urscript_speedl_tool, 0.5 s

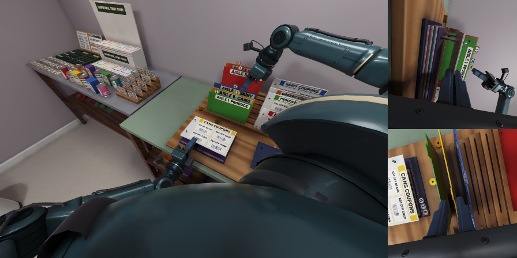R 216 315 511, -29 94 16, 50 0 86, 16. L -1 451 326, 49 0 87, 0 -100 0, 2. Base. Head -35 49. Camera 515, 0 75 66, 100 0 0

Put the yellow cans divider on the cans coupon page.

speedl(in_tool([-0.015, -0.001, 0.049, 0.00, 0.00, 0.00]), a=5) # right
rq_move(219) # right
speedl(in_tool([0.001, -0.018, 0.000, 0.00, 0.00, 0.00]), a=5) # left
rq_move(255) # left
set_base([0.000, 0.000, 0.000])
set_head([0.00, 0.00])
